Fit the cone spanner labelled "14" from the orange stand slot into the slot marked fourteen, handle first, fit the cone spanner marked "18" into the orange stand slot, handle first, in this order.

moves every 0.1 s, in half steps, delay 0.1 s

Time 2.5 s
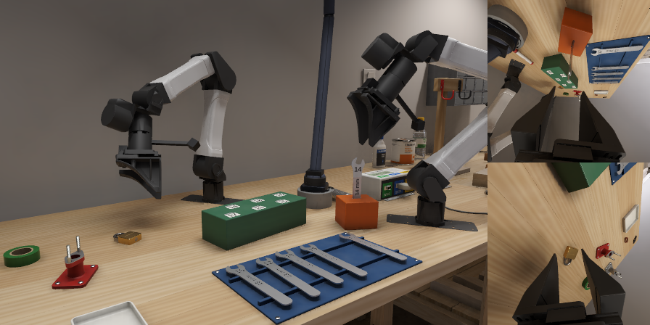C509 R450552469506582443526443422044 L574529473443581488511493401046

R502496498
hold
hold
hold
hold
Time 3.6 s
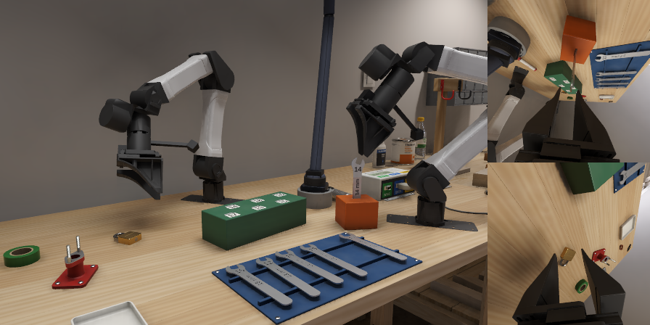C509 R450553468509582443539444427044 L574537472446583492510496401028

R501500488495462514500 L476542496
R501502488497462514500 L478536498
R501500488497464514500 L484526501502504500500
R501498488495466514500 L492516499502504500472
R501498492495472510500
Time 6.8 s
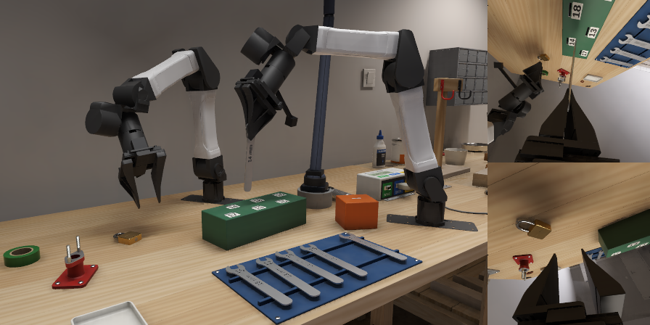C509 R447556458537578450584495555044 L503523461451575456561493421002

R503502490489472509500 L455520485504490494500
R503500492492480505500 L475520486507496492500
L491514491
hold
L496504498
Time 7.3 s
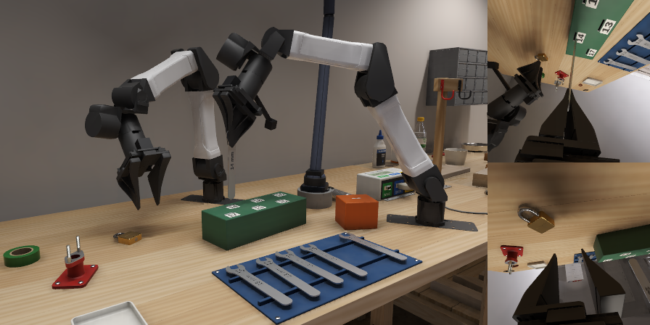C509 R447556457541577451573504568044 L495526459457579456565493424002

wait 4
L492512495502500498500
L490520495502502498500
L488524495502502498500
L488526495504500498500
L490530497
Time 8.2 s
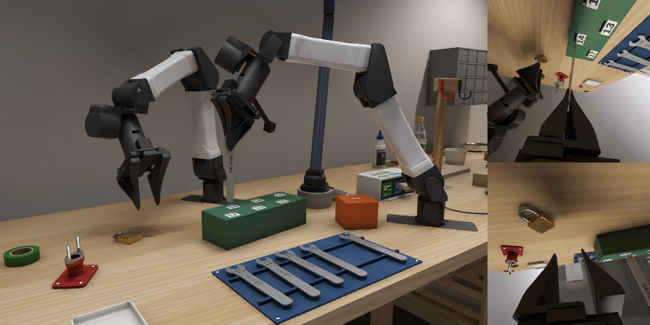C509 R447556457541577451573504568044 L494529458457580457564493424002

R504500498 L488532499504498498500
L490530501504498498500
L492522501504498498500
L492518499
hold
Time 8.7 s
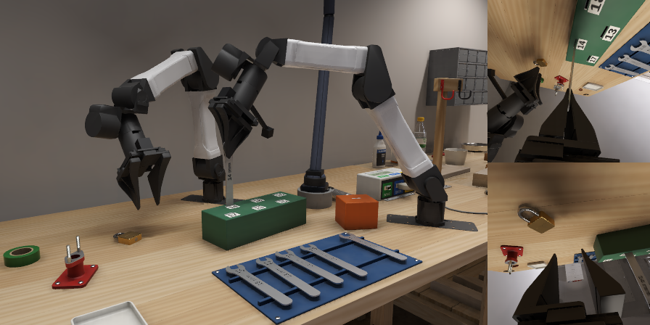C509 R447556457541577451573504568044 L494533458459581458565493424002

hold
L494516500
L494520498502500502500
L494532496
L496536496502502502500
L498528494
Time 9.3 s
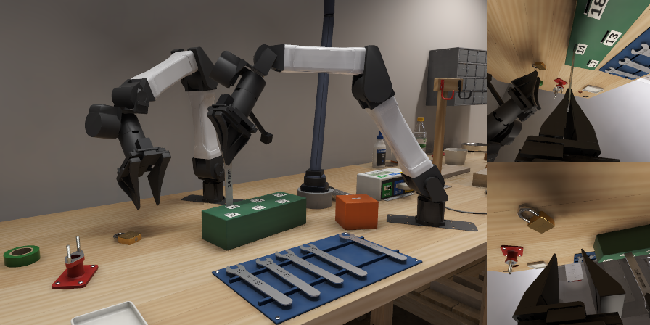C509 R447556457541577451573504568044 L493538458460582458565492424002

L498520494
L500512494
L502506494502500504535
L502506496
L500506496
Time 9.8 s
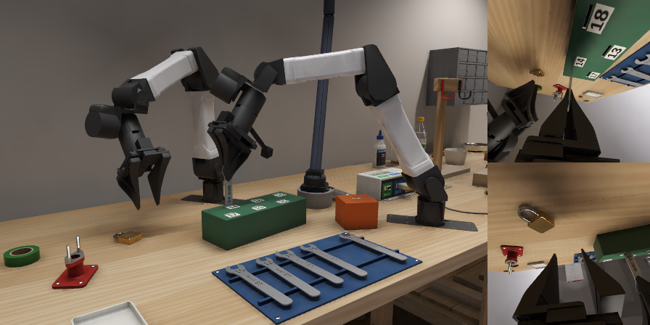C509 R447556457541577451573504568044 L493545458459582459564494424006

hold
hold
L500498496
hold
hold
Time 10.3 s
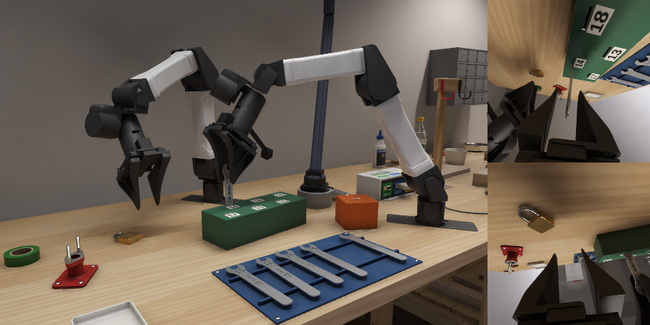C509 R447556457541577451573504568044 L493546457460582459564493424037

L502482502500500502500
L507462511
R504498498 L515436515
L523418520498500504500
L541422517492508497500
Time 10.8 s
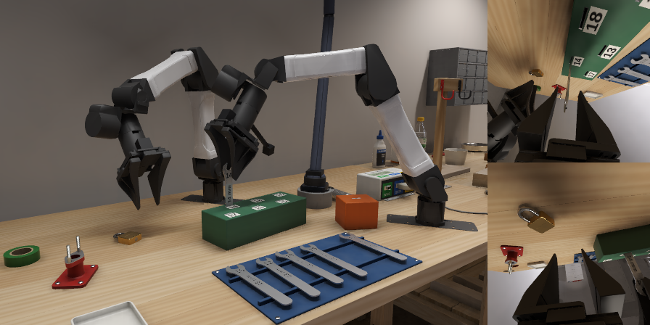C509 R447556457541577451573504568044 L495542459461582459564493424037

L564436507485516491500
R502500494500500500500 L582448498479524488500
R503500488500500502500 L595458491477526488500
R520498471502502504500 L605466488475528484500
R542496455 L608472484473528484500
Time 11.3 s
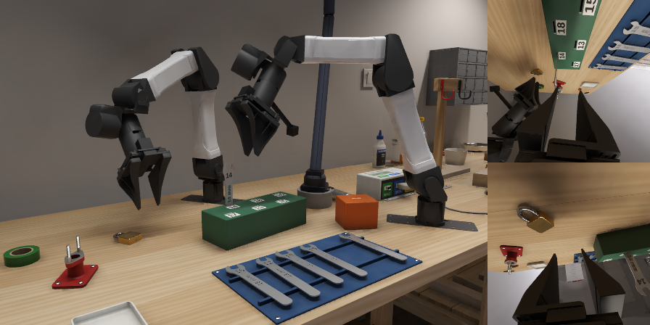C509 R448556457541577451573504568044 L510530460461580455552479417037

R559494438502502504500 L608480484473528480500
R566492429504502504500 L602484482474528478500
R568492425504502506500 L571488485475526480500
R568494423504504506500 L545492491475526482500
R572494427504504504500 L522496496475526482500
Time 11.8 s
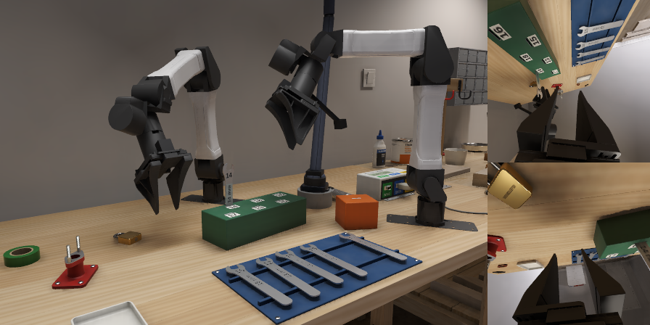C509 R462555444538580454574503567044 L532526455462577448526455414037

R576492427504502504500 L512500497473528482500
R578492428506502504500 L506500496473528482500
R577496432508502505500 L504500496473528484500
R581506442510504505500 L502500496475528484500
R588514448512504507500 L504502496475528484500
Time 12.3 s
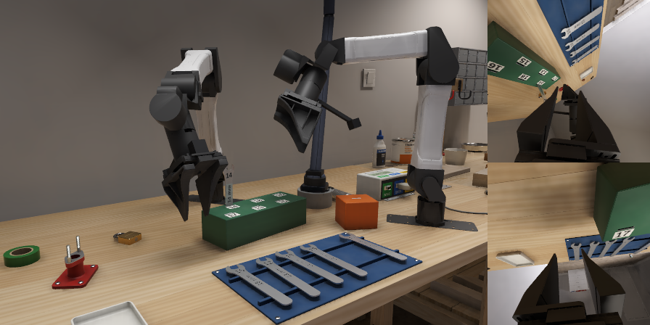C509 R481553427535583456575503566044 L535526455461572442498437423037

R588516454514504507500 L502502496473528482500
R587518460516504507500 L502502496473528482500
R587518468516506507500 L500502496473528484500
R588522479513506509500 L502500496475526484500
R589526493513504509500 L502500496475526484500
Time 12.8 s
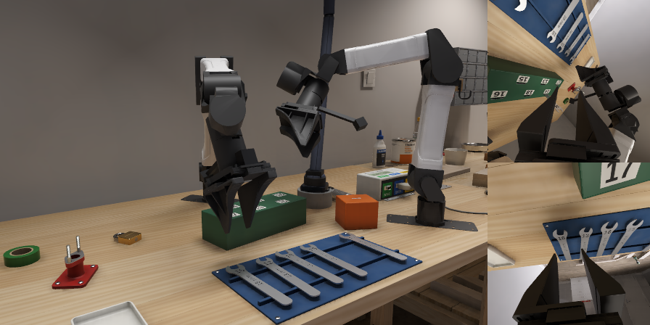C509 R502556415530588462578501563044 L535528454458566438470425441037

R588530505513504509500 L502498496475528484500
R585532512514504507500 L504500496473528484500
R579532514512504507500 L504500496473528484500
R563528513510504507500 L502502498473528482500
R545522509508502507500 L502500498475526484500
